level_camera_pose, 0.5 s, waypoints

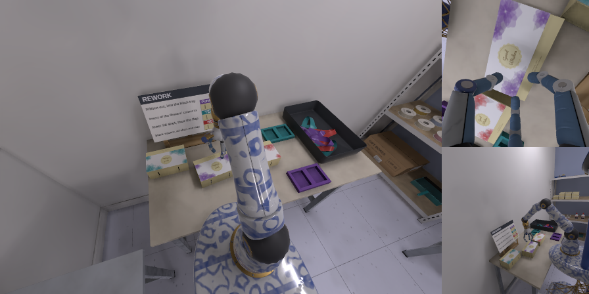R -1 646 487, 1 98 -22, -21 21 96, 50, tips 0 -33 147, 29 16 146, -29 17 147. Base. Camera 775, 0 78 62, 100 0 0
R500661372501598478479521596050t500500500i500500500m500500500 B500500500

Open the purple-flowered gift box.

R510660376493594466502535594051i500501500
